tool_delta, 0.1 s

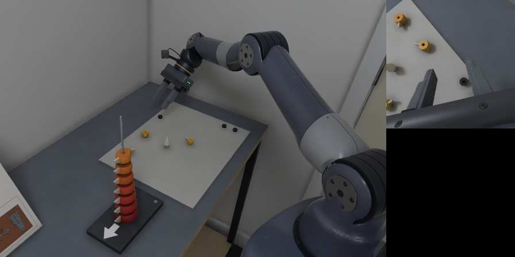R -61 586 921, -52 75 -40, -59 2 81, 45. Base. Camera 661, 5 60 80, 100 -8 0

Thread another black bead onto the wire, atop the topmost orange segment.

R486513500500500500500 B500500500
